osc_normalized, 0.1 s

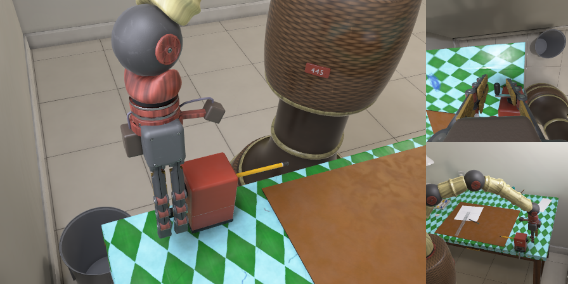R 758 -116 94, 12 12 -98, -71 -69 -17, 46. Camera 1086 83 622, -66 -26 -70, -40 91 4

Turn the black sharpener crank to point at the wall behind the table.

[-0.018, -0.017, 0.138, 0.000, 0.000, 0.000, -0.05]
